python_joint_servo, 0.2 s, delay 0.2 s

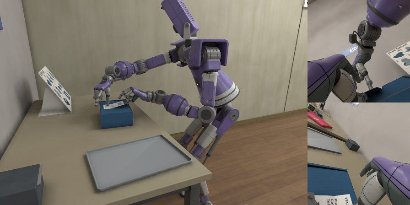R joints 101 12 -73 65 74 -40 -7, 657 106 909, 16 24 -96, 56 78 29, 61, tips 18 -6 124, 15 97 125, 6 44 74, -10 40 66. L joints 30 15 -35 118 -68 -43 77, 542 71 914, 88 -2 -47, -47 -10 -88, 17, tips 15 -22 124, 15 -66 126, 6 -44 72, -10 -40 64. Torso joints 389. Base. Camera 662 1205 1230, -25 -93 -29, -96 26 -1
right.servo_j([1.757, 0.211, -1.272, 1.134, 1.295, -0.700, -0.129])
right.gripper.move(0.061)
right.move_thumb(0.018, -0.006, 0.124)
right.move_index(0.015, 0.097, 0.125)
right.move_middle(0.006, 0.044, 0.074)
right.move_ring(-0.010, 0.040, 0.066)
left.servo_j([0.531, 0.261, -0.614, 2.055, -1.190, -0.749, 1.339])
left.gripper.move(0.017)
left.move_thumb(0.015, -0.022, 0.124)
left.move_index(0.015, -0.066, 0.126)
left.move_middle(0.006, -0.044, 0.072)
left.move_ring(-0.010, -0.040, 0.064)
torso.move(0.389)
base.move(0.000, 0.000, 0.000)

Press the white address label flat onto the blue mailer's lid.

right.servo_j([1.747, 0.212, -1.274, 1.130, 1.289, -0.682, -0.141])
right.gripper.move(0.046)
right.move_thumb(0.011, -0.001, 0.124)
right.move_index(0.015, 0.096, 0.125)
left.servo_j([0.513, 0.276, -0.629, 2.083, -1.195, -0.768, 1.339])
left.gripper.move(0.015)
left.move_thumb(0.015, -0.025, 0.124)
left.move_index(0.015, -0.065, 0.126)
left.move_middle(0.006, -0.043, 0.074)
left.move_ring(-0.010, -0.040, 0.065)
